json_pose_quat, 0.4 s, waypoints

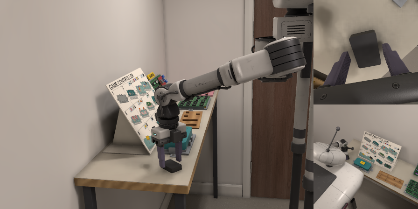R 573 273 28, 0 0 -100, -63 -77 0, 58. Base. Camera 328 1249 483, 27 -93 -25, -96 -26 -6
{"arm": {"position": [0.573, 0.273, 0.028], "rotation": [0.000, 0.942, -0.337, 0.000], "gripper": 0.058}, "base": [0.000, 0.000, 0.000]}

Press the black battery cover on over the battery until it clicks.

{"arm": {"position": [0.572, 0.273, 0.018]}}
